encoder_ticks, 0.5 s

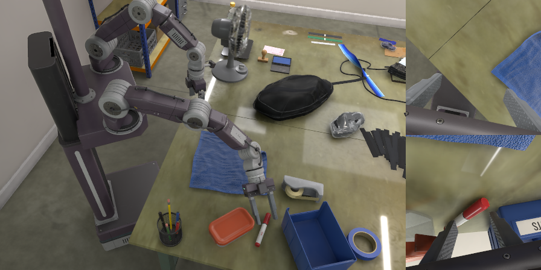R joints 31 89 47 -76 46 -60, 472 -643 33, -3 -79 -61, 100 -4 0, 58. L joints -36 42 92 0 46 36, 403 -60 152, 0 0 -100, 0 -100 0, 110. Torso joints 659. Camera 37 -1101 1137, 24 63 -74, 94 -35 1
2396,3055,2578,1179,2568,1362,58,1640,2529,3092,2048,2570,2456,110,659

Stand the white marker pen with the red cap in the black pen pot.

2396,3090,2537,1183,2569,1355,58,1640,2530,3092,2048,2570,2456,110,659
